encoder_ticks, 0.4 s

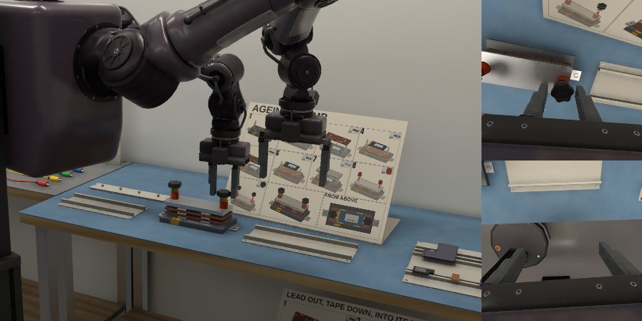R joints -31 128 28 122 -65 22 127, 410 -297 203, 0 0 -100, 31 -95 0, 110. L joints 96 -2 -111 72 -72 13 5, 498 -51 92, -1 0 -100, 36 -93 0, 41. Torso joints 731. Base. Camera -566 -924 549, 76 59 -27, 62 -78 4
1699,3499,2367,3433,1307,2296,3497,110,3144,2030,790,2864,1230,2191,2107,41,731,0,0,2048

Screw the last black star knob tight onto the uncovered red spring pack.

1697,3499,2366,3433,1308,2295,3497,110,3146,2032,786,2868,1236,2191,2719,41,731,0,0,2048
